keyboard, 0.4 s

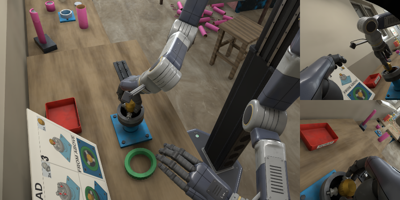R -26 621 523, 0 100 -1, -69 0 73, 42, tips 15 18 124, 24 75 125, 6 75 125, -10 41 66, -21 39 60. L 108 555 266, -53 65 54, 58 74 -33, 96, tips 15 26 114, 21 -121 115, 4 -121 116, -13 -121 112, -29 -118 92. Base. Camera 761, 5 75 66, 100 -6 0

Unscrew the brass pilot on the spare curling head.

R> a1 s1 e18
